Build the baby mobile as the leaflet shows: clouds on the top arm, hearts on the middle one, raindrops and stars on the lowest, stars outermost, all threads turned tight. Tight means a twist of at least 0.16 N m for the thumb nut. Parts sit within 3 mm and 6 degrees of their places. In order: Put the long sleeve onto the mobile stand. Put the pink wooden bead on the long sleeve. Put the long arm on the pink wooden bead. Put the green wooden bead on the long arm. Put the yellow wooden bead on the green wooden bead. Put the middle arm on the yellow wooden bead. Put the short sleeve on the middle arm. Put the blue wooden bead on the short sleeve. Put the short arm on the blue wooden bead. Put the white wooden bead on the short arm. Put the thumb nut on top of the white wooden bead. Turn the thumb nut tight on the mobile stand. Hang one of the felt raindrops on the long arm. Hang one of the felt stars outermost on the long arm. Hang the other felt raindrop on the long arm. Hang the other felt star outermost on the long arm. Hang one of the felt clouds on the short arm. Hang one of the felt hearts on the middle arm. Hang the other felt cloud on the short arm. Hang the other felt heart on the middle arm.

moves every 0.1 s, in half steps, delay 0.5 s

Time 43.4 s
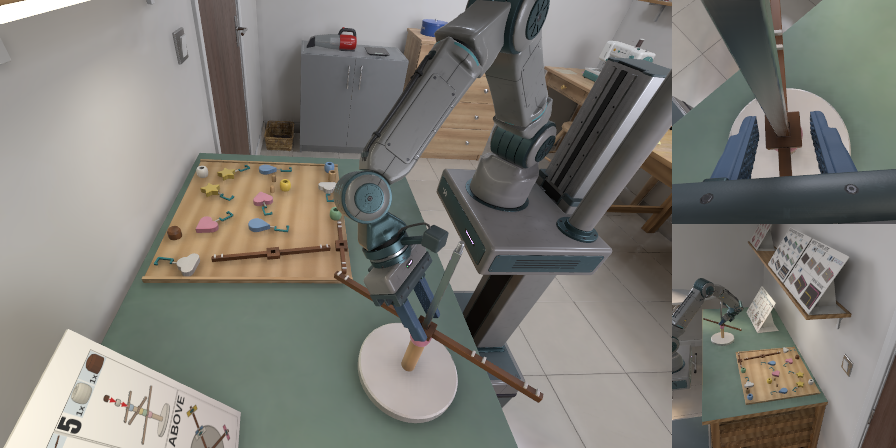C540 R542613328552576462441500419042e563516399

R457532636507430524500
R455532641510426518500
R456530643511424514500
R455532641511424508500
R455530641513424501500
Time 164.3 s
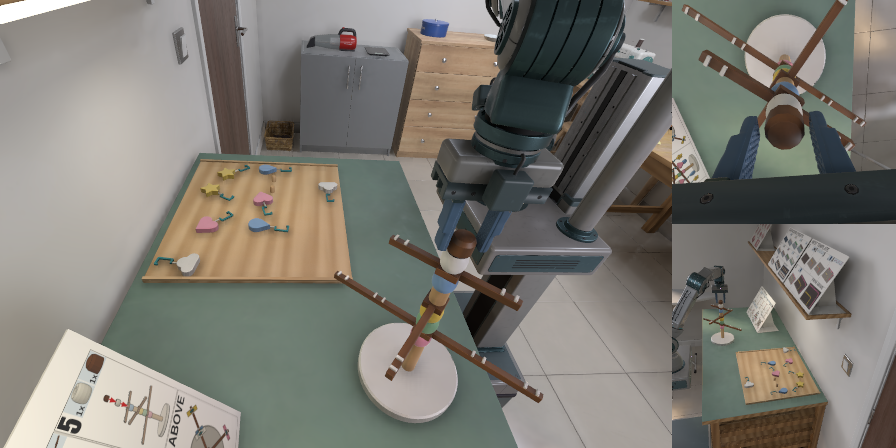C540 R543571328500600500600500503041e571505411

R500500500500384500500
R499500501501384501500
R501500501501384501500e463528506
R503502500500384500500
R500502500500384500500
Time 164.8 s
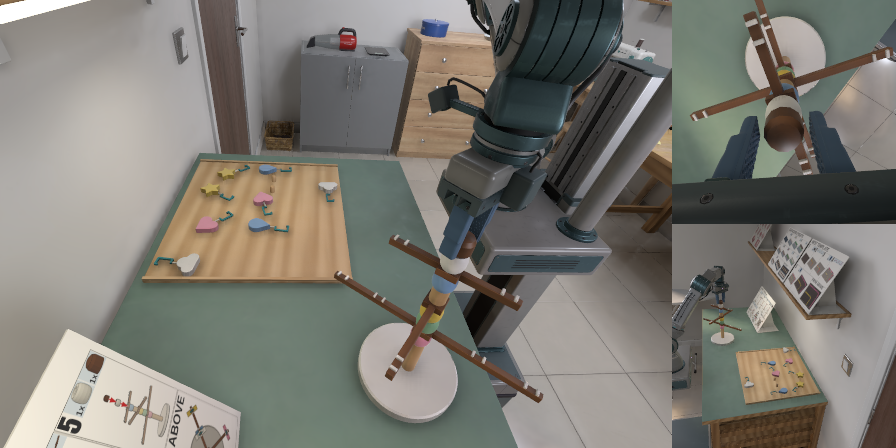C540 R543571328500600500562500579041e564509414

R500500500501384501500
R500500500501386501500
R500500500500386500500
R499500501501384499500e467536499
R500500500500384500500
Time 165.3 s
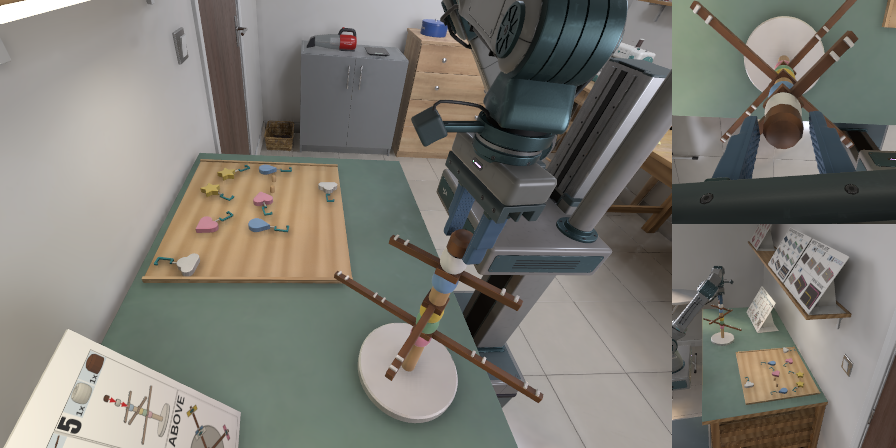C540 R543572328500600500460500592041e555516415

R500502500500384500500
R501500501501384501500
R501500501501386501500e477536491
R501500499500386500500
R500502500501384499500e487520493
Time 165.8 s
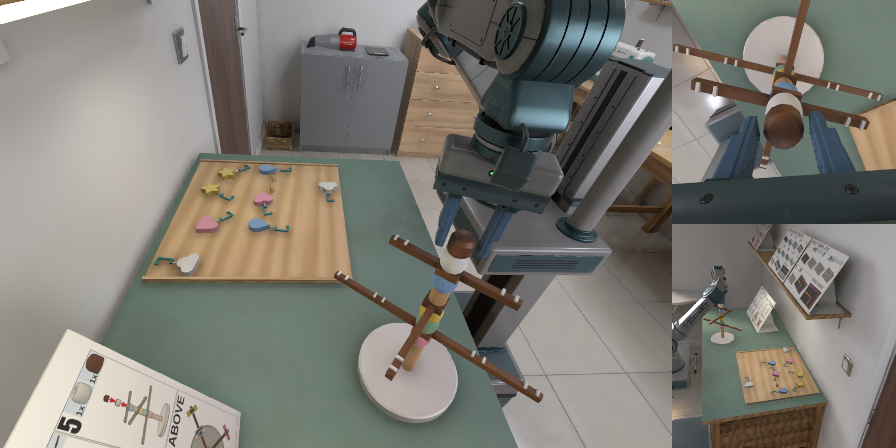C540 R543571328500600500400500509041e547524415

R500500500501384501500
R503500500501384501500e499502499
R500500500500384500500e501500499
R500498500500384500500e503498500
R499498501500384500500e499502499
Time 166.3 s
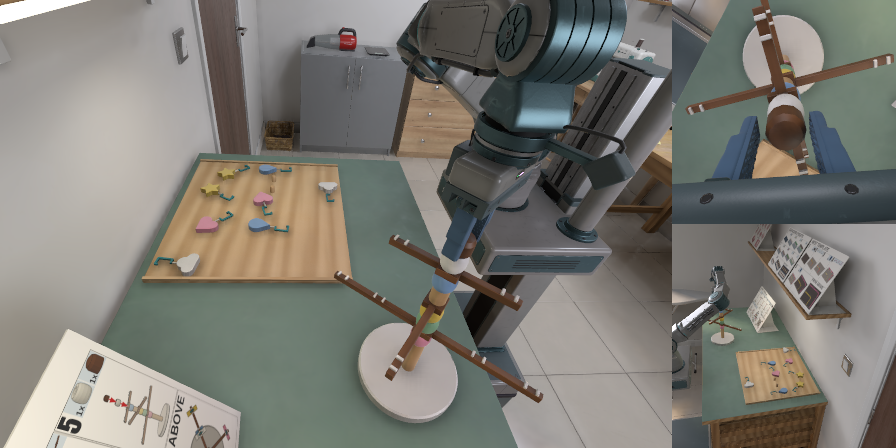C540 R543572328500600500444500417041e542532414

R500500500501384501500e503494500
R500500500501384501500
R501500501500392500500
R499500501500432500500
R499500501500476500460
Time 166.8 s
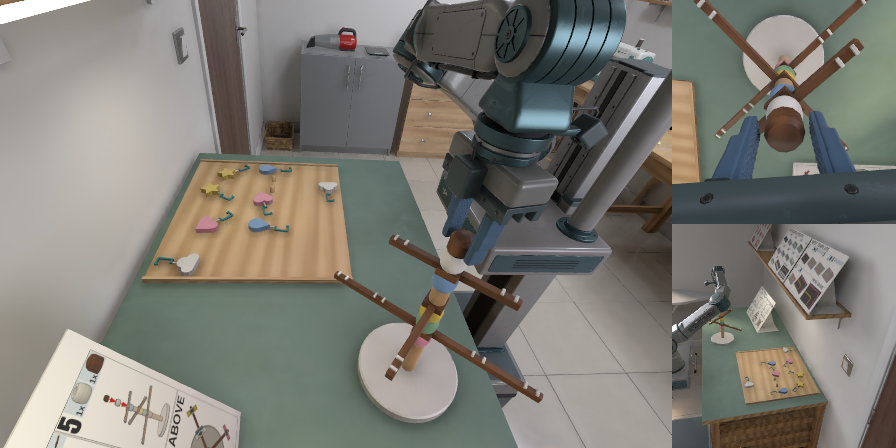C540 R543572328500600500537500407041e541533414

hold
R500500500
hold
R500500500500508500500
R500500500500548500500
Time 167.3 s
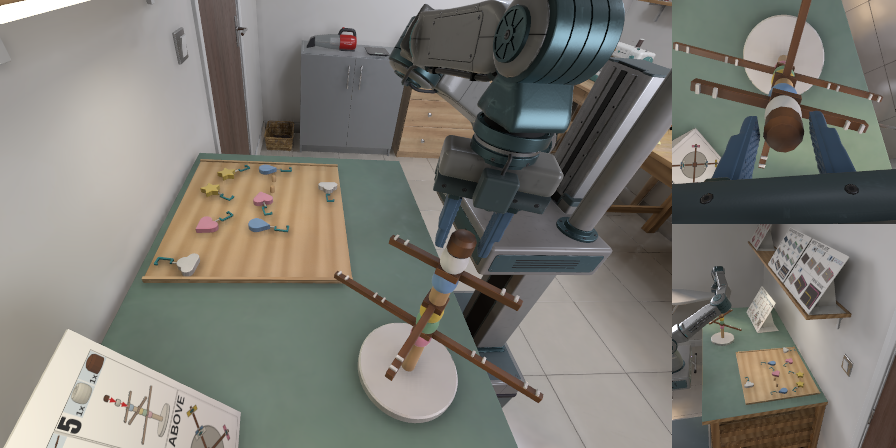C540 R543572328500600500597500474041e540535413

R500500500500590500500
R500500500500612500500
R500500500500616500500
R500500500500616500500
R499500501499616499500
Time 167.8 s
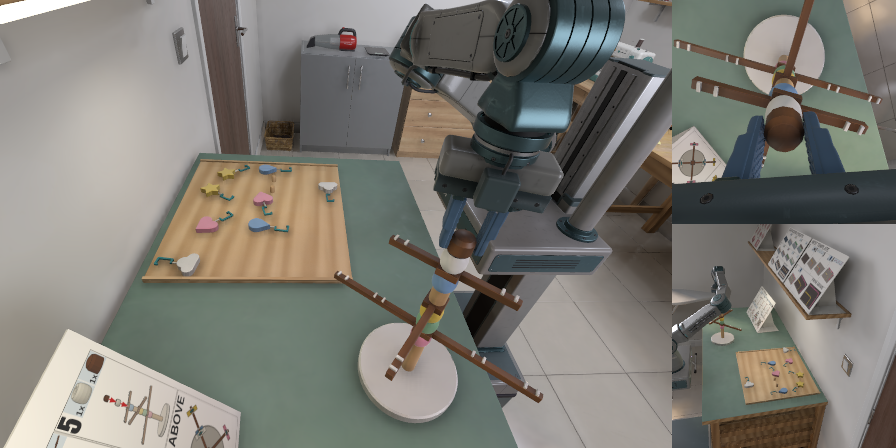C540 R543571328500600500595500470031e540535413

R499500501499616499500
R499500501499616499500
R499500501500616500500
R499500501499616501500
R500500503499616501500
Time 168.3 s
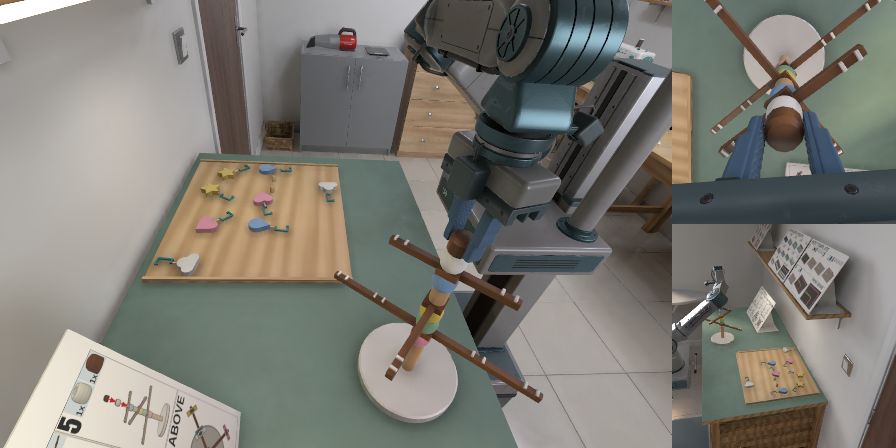C540 R543572328500600500513500401031e546525415

R500500503500616500500
R499498504499614501500
R499498504499614501500
R499498504500616500500
R501498504500616500500
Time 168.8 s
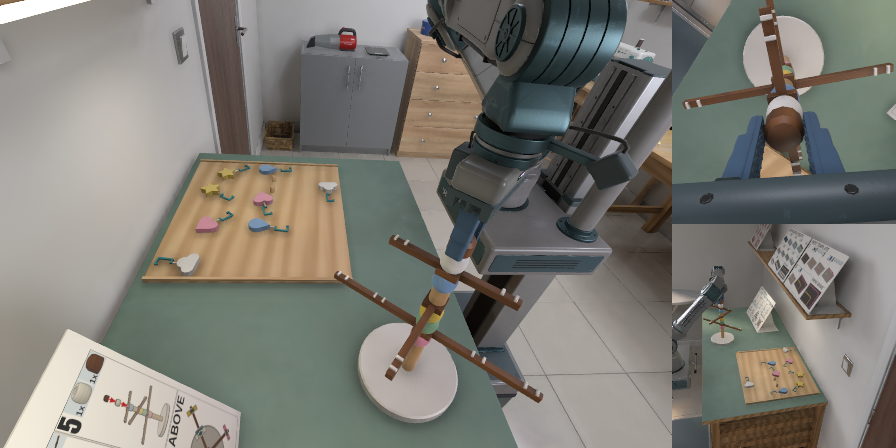C540 R543572328500600500419500442031e554516415

R501498504500616500500
R501498504500616500500
R501498504499616499500e516492499
R501498504499616499500e500500503
R501498504499616499500e501498501
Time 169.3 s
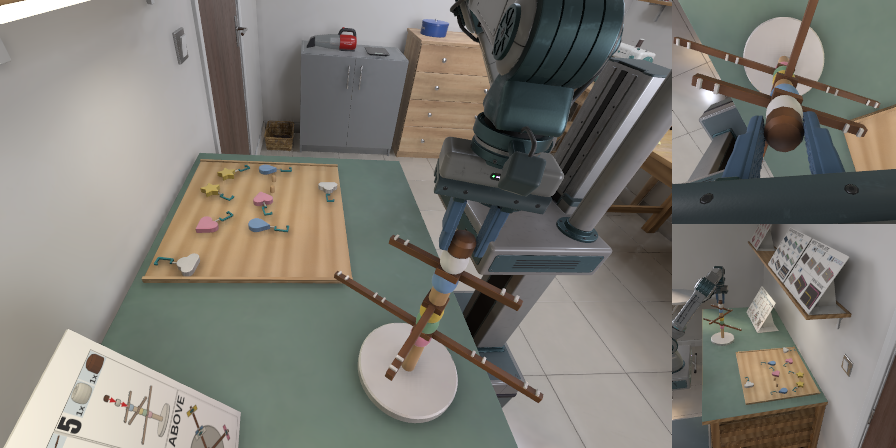C540 R543572327500600500406500533031e561511414

R503498503499614499500e501496501
R501498501499614499500e501498501
R501498501497616500500e501498501
R501498501497616500500e499500504
R501498501497616500500
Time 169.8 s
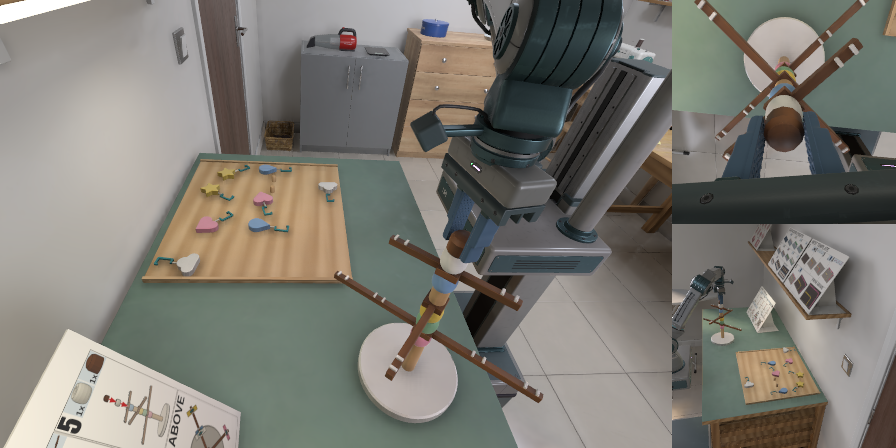C540 R543572328500600500495500600031e567507412

R501498501497616500500
R500498500497608500500
R500498500499568501500
R500498500500526500500
hold
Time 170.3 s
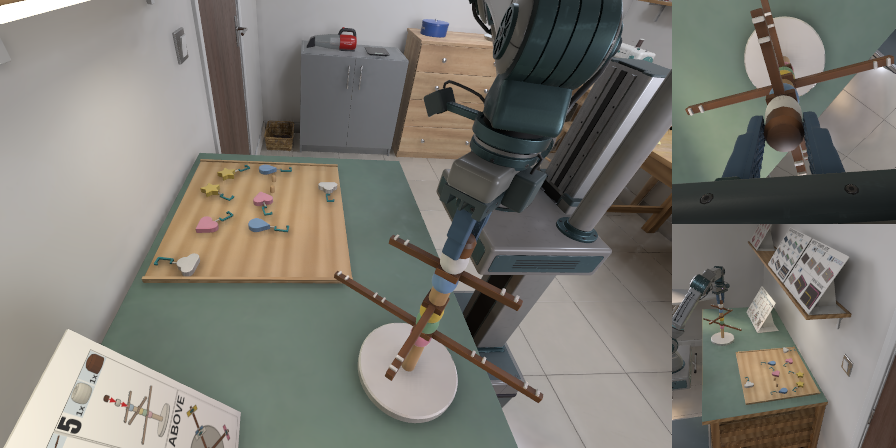C540 R543572328500600500585500552031e567507412

hold
R500498500500498500510
hold
hold
hold
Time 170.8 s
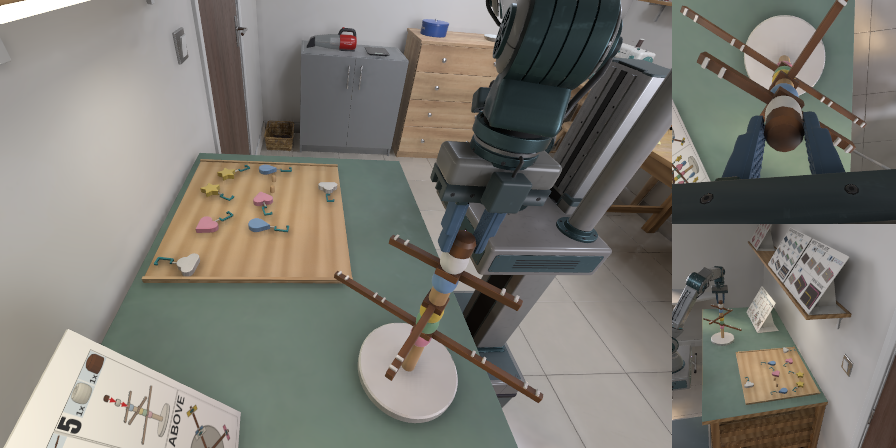C540 R543572328500600500600500503031e571505411

R500500500500492500500
R500500500500454500500
R500500500500410500500e473512510
R499500501501388501500
R499500501501384501500
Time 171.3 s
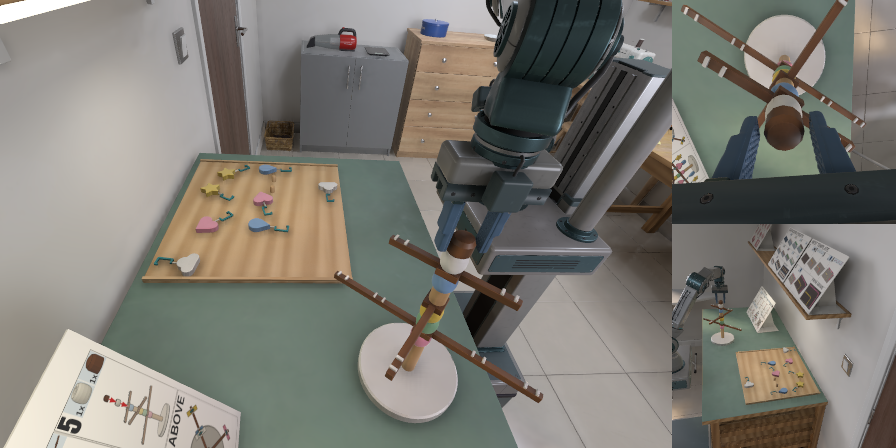C540 R543572328500600500600500503041e571505411

R501500501500384500500
R500500500500386500500
R499500501501386501500e463526508
R500500500501384501500
R500502500500384500500
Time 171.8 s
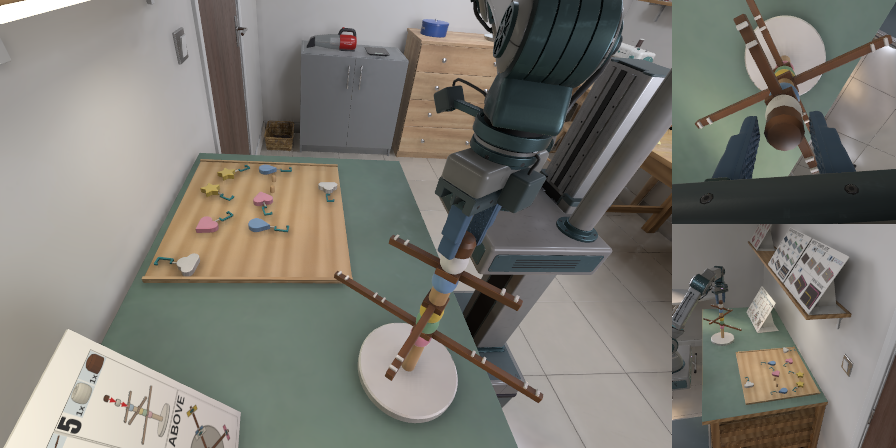C540 R543572328500600500570500572041e566508413

R500502500500384500500
R501500501500384500500
R500500500500384500500
R500500500501386501500
R500500500501386501500e469536497
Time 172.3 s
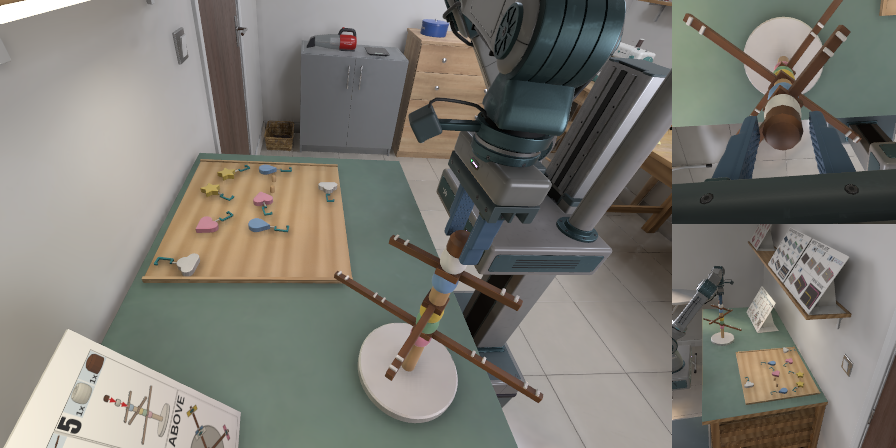C540 R543572328500600500470500596041e556514415

R501500499500384500500
R500502500500384500500
R501500501501384501500
R501500501503384500500
R500500500501384499500e477538491
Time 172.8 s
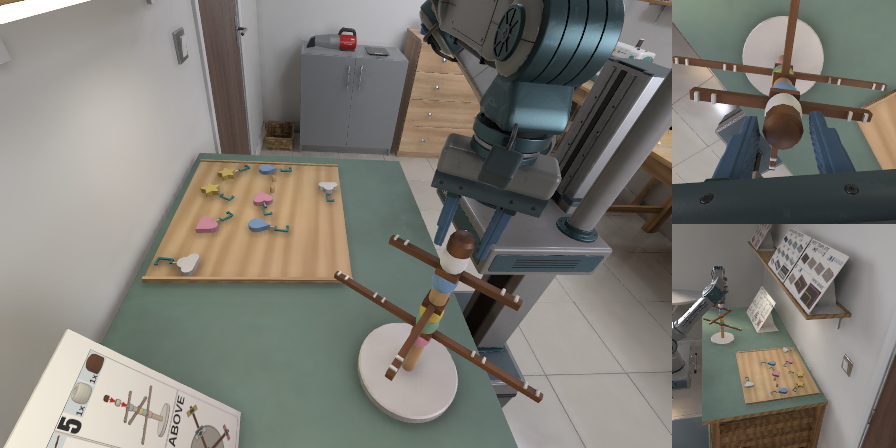C540 R543572328500600500402500520041e549522415

R500502500500386500500
R500500500500386500500e494512497
R501500501501384501500e500500497
R501498501501384501500e501498499
R500500500500384500500e499504499
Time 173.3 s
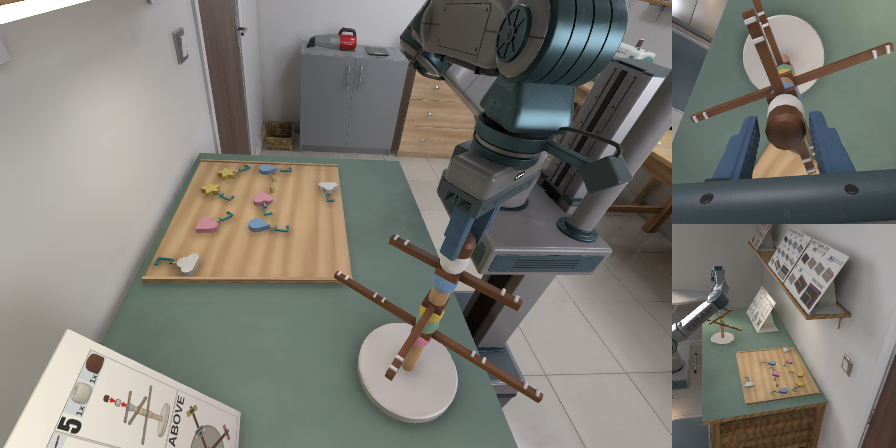C540 R543572328500600500436500423041e542531414

R500500500500384500500e500500500
R500500500500384500500
R500500500501384501500
R500502500501392501500
R500500500500432500500
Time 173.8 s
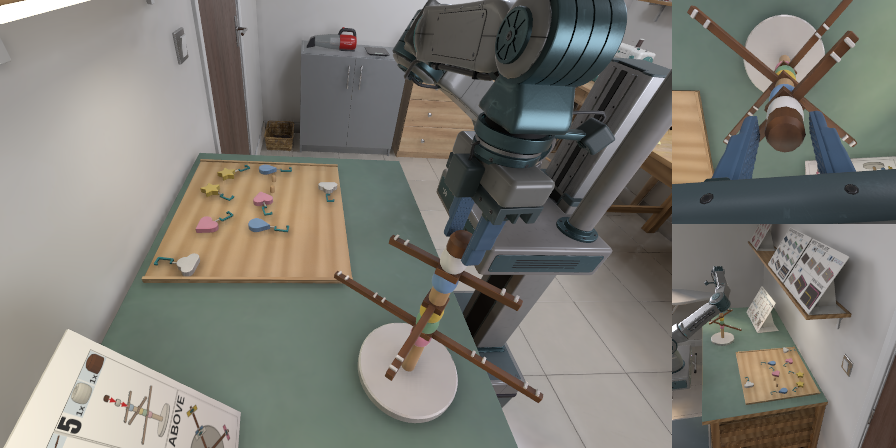C540 R543572328500600500537500407041e541533413

R500498500500476500460
R499500501
hold
hold
R501500501500508500500
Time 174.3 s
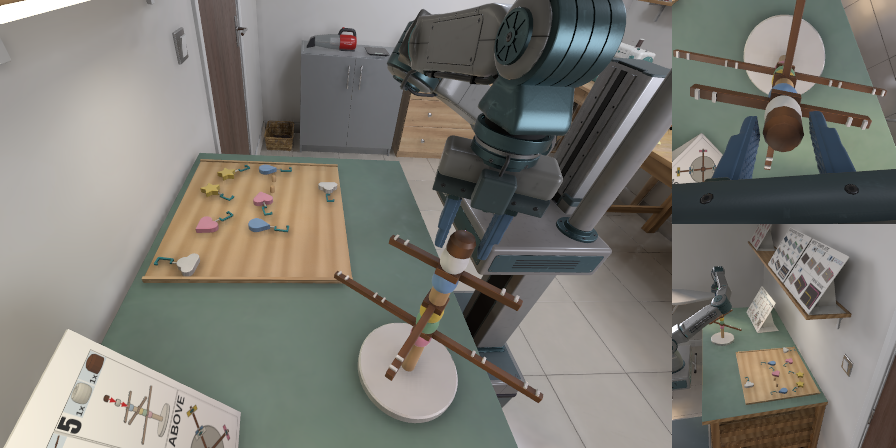C540 R543572328500600500597500474041e539537412

R501500501500548500500
R501500501500590500500
R501500501500612500500
R501500501500616500500
R500500500500616500500e516474507
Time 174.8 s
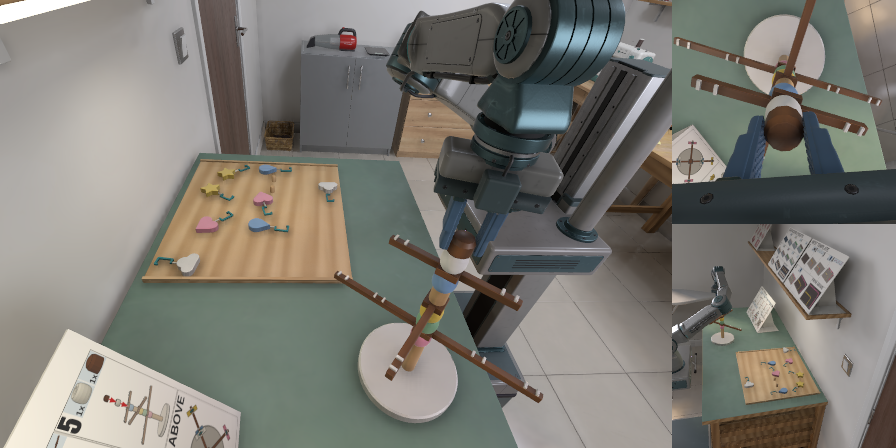C540 R543572328500600500596500473030e539537412

R499500501499616499500
R499500501499616499500
R500500500501466501500
hold
hold
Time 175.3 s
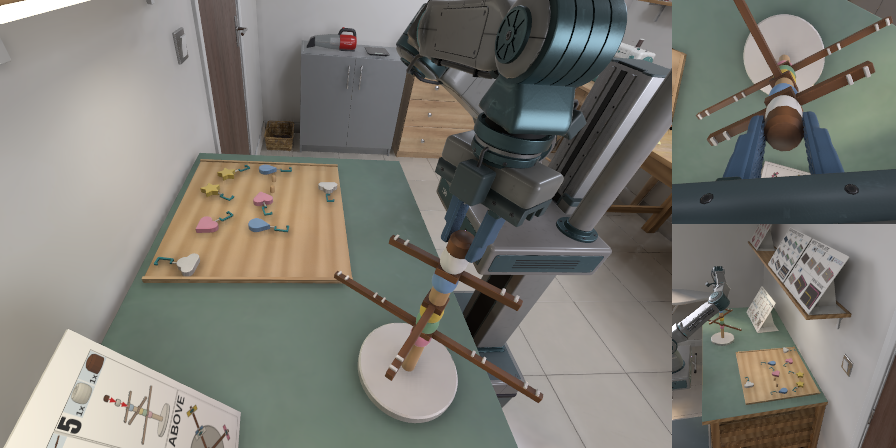C540 R543572328500600500543500410030e542531414

hold
R500500500500498500500
R500500500500502500500
R500500500500510500500
R500500500500516500500
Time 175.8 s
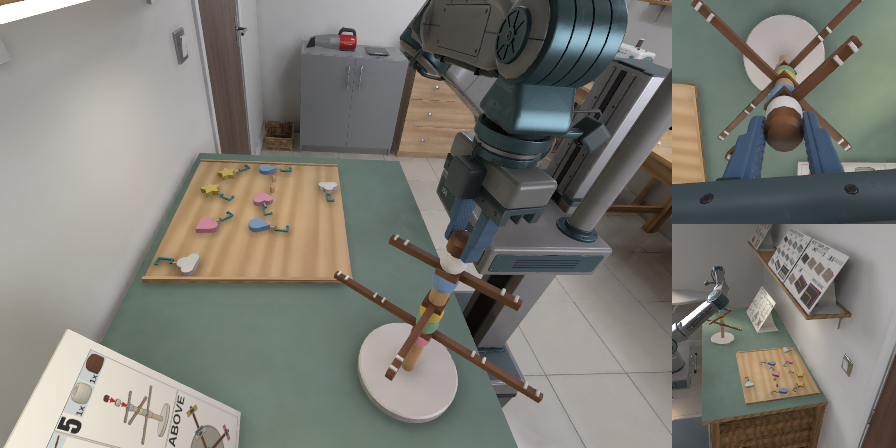C540 R543572328500600500527500404030e543529414

R500500500500520500500
R499500501500520500500
R499500501500520500500
R499500501500518500500
hold
hold
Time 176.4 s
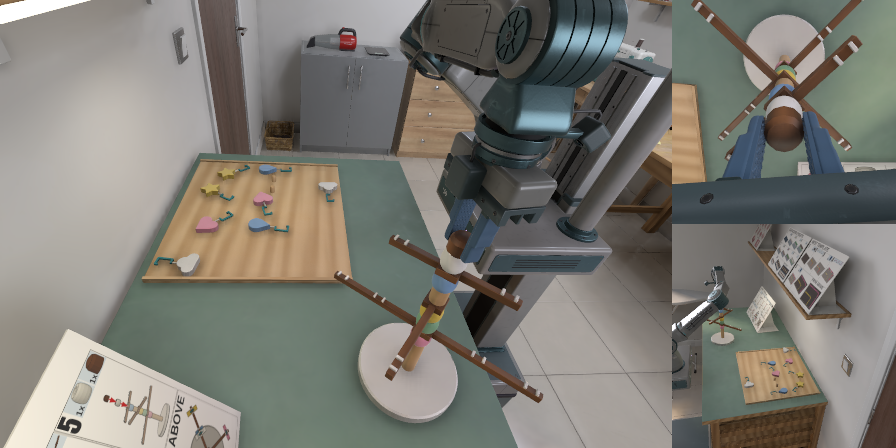C540 R543572328500600500520500402030e544528414

R500500500500502500515
hold
hold
hold
hold
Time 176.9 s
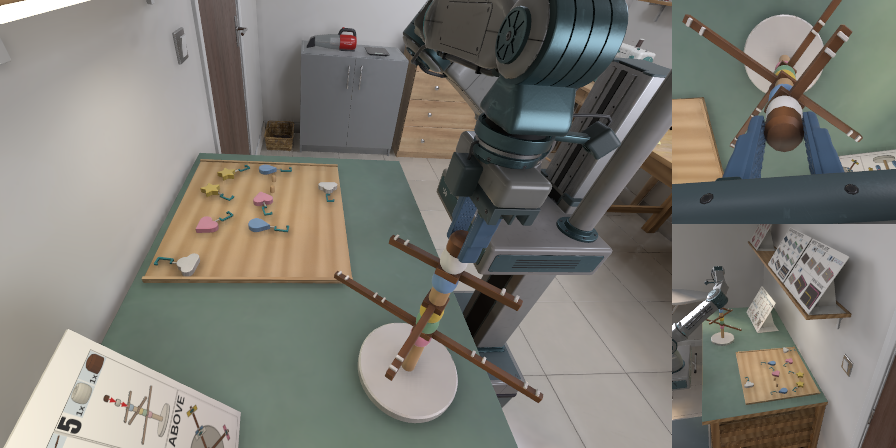C540 R543572328500600500507501400030e545527414

hold
R500482500
R500462500
R501440501
R499428501
R492446506500504506500
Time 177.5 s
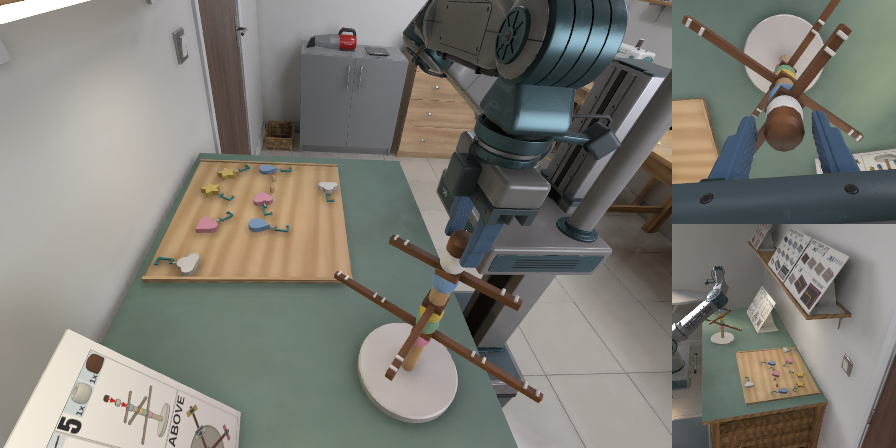C540 R543572328500600501506501400045e545527414

R480480511500506511495
R460518523501512518500
R441544534500518528491
R421564548499522538500e490490558
R409572562499522544500e491490562
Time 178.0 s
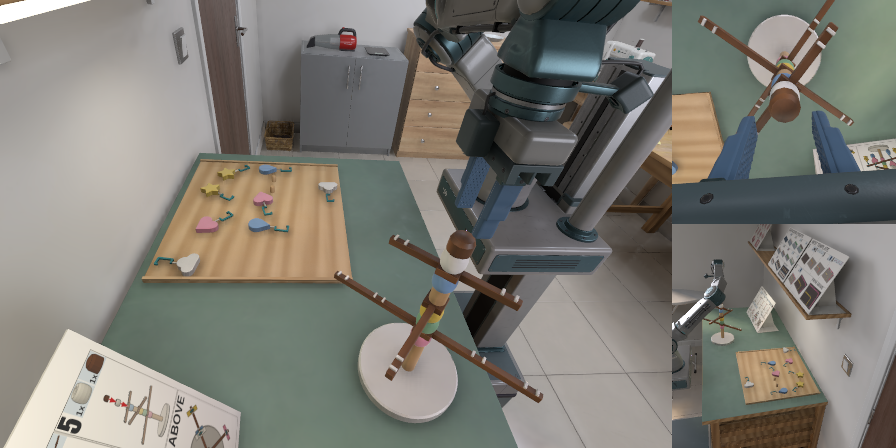C540 R542558328498600500505500400045e549522412

R408574572499520544500e496488566
R412572582500518542500e500488565
R422568592500512537500
R431564598501508533500
R439562603503504528500e506494568
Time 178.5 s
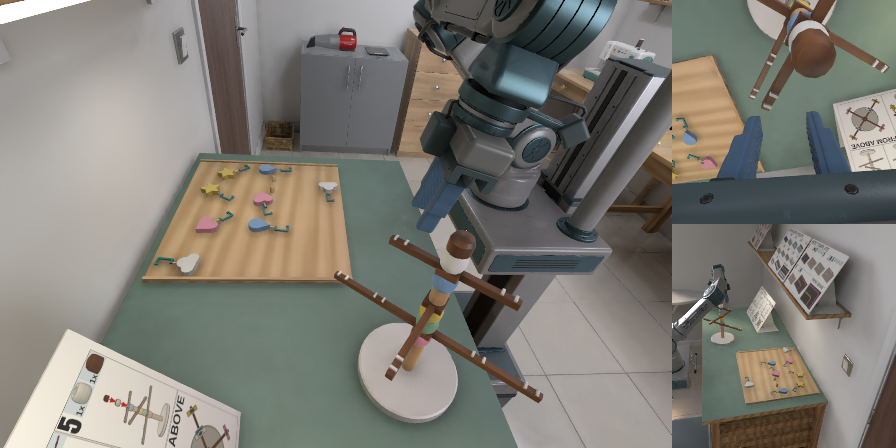C540 R525570339471596503489500401036e548520424

R449562607504502524500e503500571
R456564612504500518500e504502572
R460564613504498513500e506504574
R467566612504496507500e504512575
R470570612504496504500e503518576
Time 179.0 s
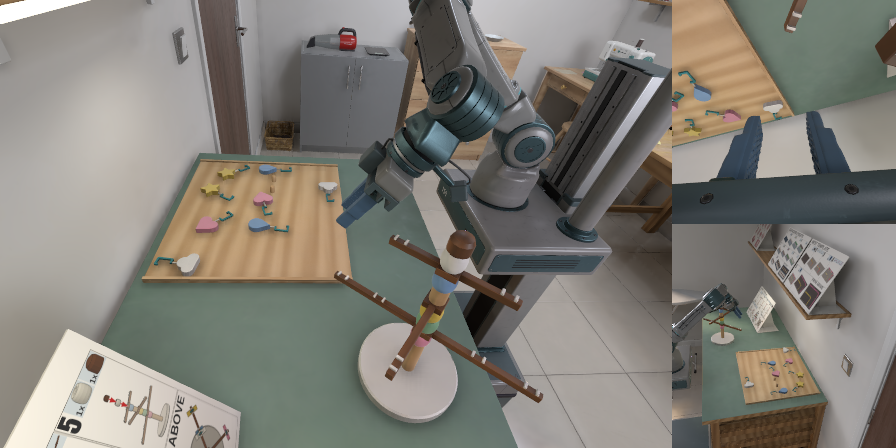C540 R507587360443582508480495402036e549517439

R467576609504496499500e500528576
R463578602504494493500e497536574
R460576590501496490500e494540565
R460572576501496490500e490544555
R466574554501498490500e480550537
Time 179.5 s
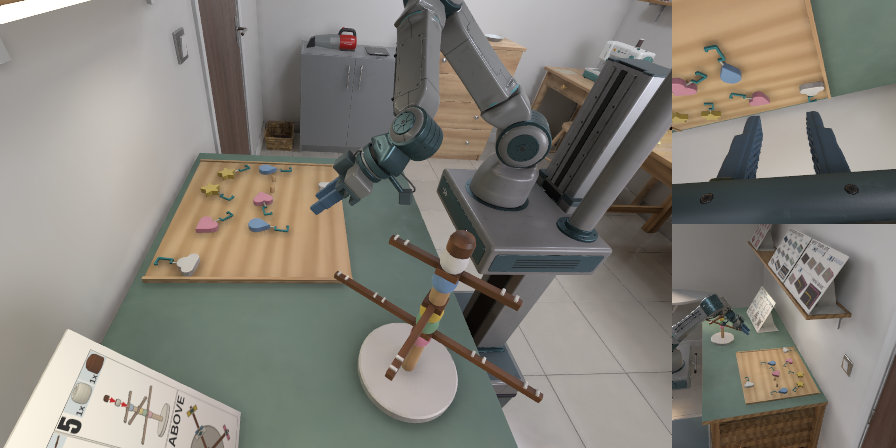C540 R496604390433573509482496402036e550518458

R476576533e473554521
R486564514e472546508
R493546504500498500500e480534503
R496522501e490518501
hold
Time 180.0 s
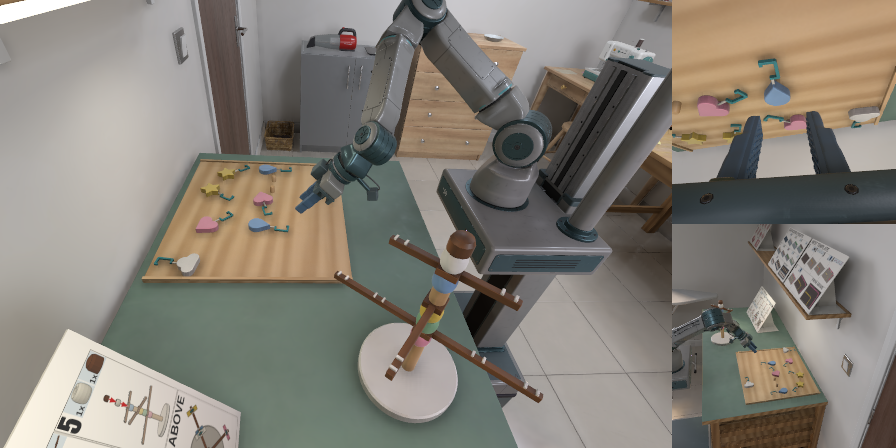C540 R486627415438578508486500401036e548531478

hold
hold
hold
hold
hold
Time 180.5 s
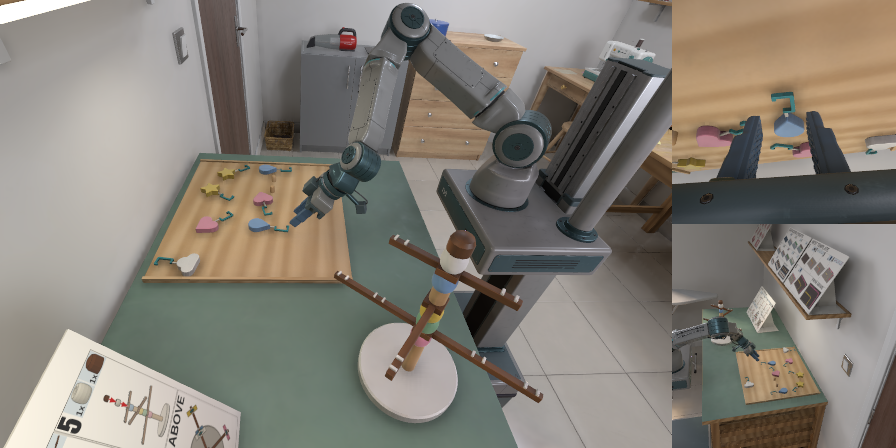C540 R483637417439579508487500401036e543539479

hold
R501500499
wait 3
R490510501
R482522504500498500500
R473536504500494500500
R472542506500494500500e483538506
R476536504e484536504
R484526504
R493512501
